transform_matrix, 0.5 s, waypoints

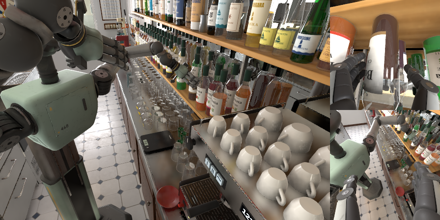R 381 -45 697, -36 71 -60, 86 50 8, 126, tips 0 -75 145, 23 74 147, 0 74 147, -23 74 147. L 456 650 399, 67 42 -62, -53 85 1, 90, tips 0 55 145, 23 -53 147, 0 -53 147, -23 -53 147. Camera 776 -425 850, -38 77 -52, 90 44 0
right matrix: -0.354 0.864 -0.358 0.381 0.494 0.498 0.713 -0.045 0.794 0.076 -0.604 0.697; gripper: 0.126; thumb: 0.000 -0.075 0.145; index: 0.023 0.074 0.147; middle: 0.000 0.074 0.147; ring: -0.023 0.074 0.147
left matrix: -0.528 -0.528 0.665 0.456 -0.322 0.849 0.419 0.650 -0.786 0.007 -0.618 0.399; gripper: 0.090; thumb: 0.000 0.055 0.145; index: 0.023 -0.053 0.147; middle: 0.000 -0.053 0.147; ring: -0.023 -0.053 0.147

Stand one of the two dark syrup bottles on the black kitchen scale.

right matrix: -0.355 0.864 -0.357 0.382 0.494 0.498 0.713 -0.045 0.794 0.077 -0.603 0.697
left gripper: 0.066; thumb: 0.000 0.042 0.145; index: 0.023 -0.040 0.147; middle: 0.000 -0.040 0.147; ring: -0.023 -0.040 0.147
